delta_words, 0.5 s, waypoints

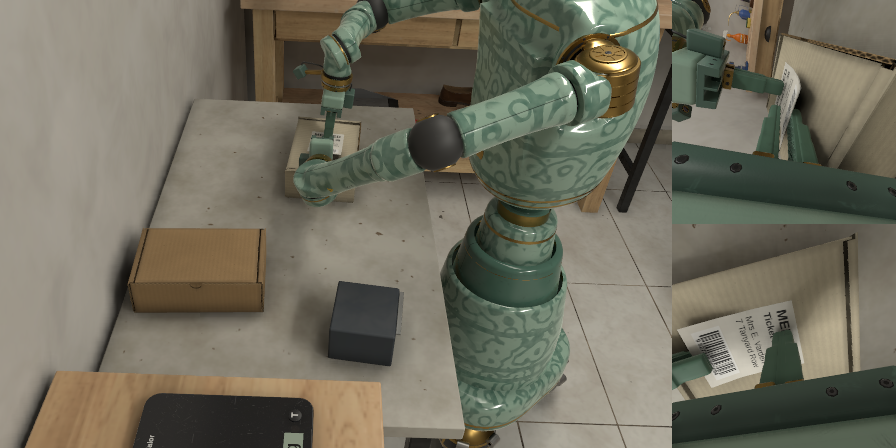R 20 827 1361, -9 100 0, 8 1 100, 0. L 10 819 1272, 6 25 97, -2 97 -25, 10. Base. Camera 911, 3 63 78, 100 -5 0

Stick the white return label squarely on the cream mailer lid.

R left 1 up 2 L left 2 up 6 near 29 tipaway 0 close 1 B500500500
